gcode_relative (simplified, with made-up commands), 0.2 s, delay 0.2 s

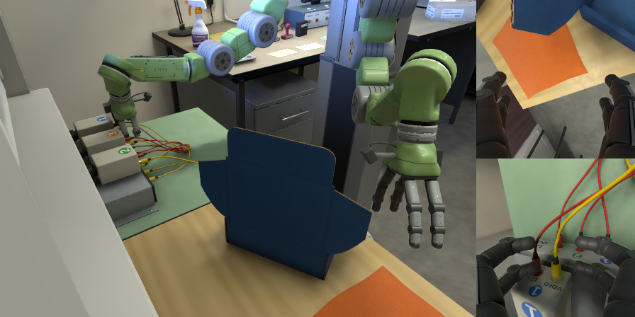R 628 -296 88, -5 -42 -91, 1 91 -42, 46, tips 19 -31 131, 18 31 130, -18 31 130, -18 -31 130. L 350 518 175, 22 26 -94, -48 -81 -34, 126, tips 18 74 147, 18 -74 147, -18 -74 147, -18 74 147. Base. Camera 838 744 619, -44 -71 -55, -84 54 -2

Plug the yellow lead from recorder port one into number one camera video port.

T1 G91 G1 X-21.1 Y4.1 Z16.5 A4.0 B-1.1 C0.0 S45.4
T1 M100 (middle) 0.0 -1.7 -0.3
T2 G91 G1 X0.2 Y0.3 Z-0.2
